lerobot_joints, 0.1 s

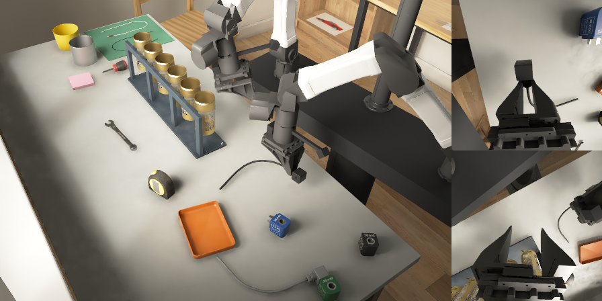R joints 2 7 111 71 78 41, 284 -226 936, -16 21 -97, 64 76 6, 58. L joints 52 46 77 57 93 -36, 339 -4 820, 4 3 -100, 100 4 4, 17. Camera 1035 491 1696, -48 -53 -69, -75 66 1
{"right_j1.pos": 2.4, "right_j2.pos": 6.7, "right_j3.pos": 110.8, "right_j4.pos": 71.3, "right_j5.pos": 77.6, "right_j6.pos": 41.2, "right_grip.pos": 77, "left_j1.pos": 52.2, "left_j2.pos": 45.5, "left_j3.pos": 77.3, "left_j4.pos": 57.2, "left_j5.pos": 93.2, "left_j6.pos": -35.7, "left_grip.pos": 22}

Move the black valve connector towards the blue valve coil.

{"right_j1.pos": 2.4, "right_j2.pos": 6.7, "right_j3.pos": 110.9, "right_j4.pos": 71.3, "right_j5.pos": 77.6, "right_j6.pos": 41.2, "right_grip.pos": 77, "left_j1.pos": 53.2, "left_j2.pos": 53.4, "left_j3.pos": 64.3, "left_j4.pos": 62.0, "left_j5.pos": 93.6, "left_j6.pos": -27.2, "left_grip.pos": 9}
